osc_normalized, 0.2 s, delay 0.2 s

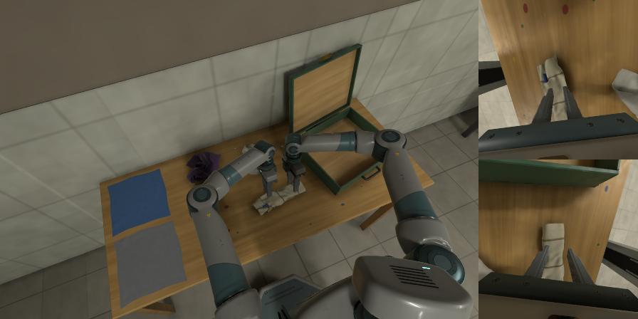R 574 -168 74, -26 0 -97, -97 0 26, 47. L 589 -43 76, -26 0 -97, 97 0 -26, 25. Base. Camera 139 231 1168, 52 -16 -84, -36 -93 -4

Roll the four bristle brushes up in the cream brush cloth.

[-0.037, -0.180, 0.104, -0.013, -0.175, 0.000, 0.22, -0.055, 0.221, 0.096, -0.006, -0.187, -0.001, 0.21, 0.000, 0.000, 0.000]
